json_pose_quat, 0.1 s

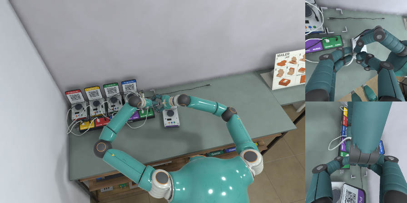R 596 149 245, 46 70 -55, 76 1 65, 7, tips 0 -14 129, 12 10 131, -12 10 131. L 582 157 257, 38 -49 -79, -30 -87 40, 18, tips 0 18 146, 12 -17 147, -12 -16 147. Base. Camera -212 320 1388, 58 -12 -80, -22 -98 -1
{"right": {"position": [0.596, 0.149, 0.245], "rotation": [0.025, -0.518, -0.711, -0.476], "gripper": 0.007, "thumb": [0.000, -0.014, 0.129], "index": [0.012, 0.010, 0.131], "middle": [-0.012, 0.010, 0.131]}, "left": {"position": [0.582, 0.157, 0.257], "rotation": [0.235, 0.940, -0.100, 0.227], "gripper": 0.018, "thumb": [0.000, 0.018, 0.146], "index": [0.012, -0.017, 0.147], "middle": [-0.012, -0.016, 0.147]}, "base": [0.000, 0.000, 0.000]}

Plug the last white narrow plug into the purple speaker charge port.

{"right": {"position": [0.596, 0.149, 0.244], "gripper": 0.000, "thumb": [0.000, -0.008, 0.125], "index": [0.012, 0.006, 0.129], "middle": [-0.012, 0.007, 0.130]}, "left": {"position": [0.582, 0.157, 0.256], "thumb": [0.000, 0.019, 0.145]}}
